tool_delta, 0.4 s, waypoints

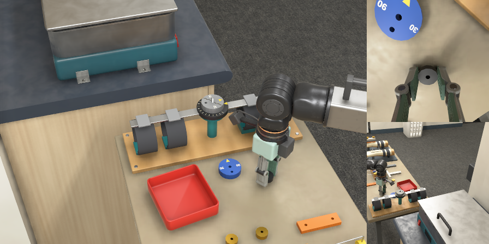R 167 957 856, 0 100 0, 62 0 79, 29. Camera 975, -1 68 73, 100 2 0

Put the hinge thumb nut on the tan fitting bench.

R500500501500499500517
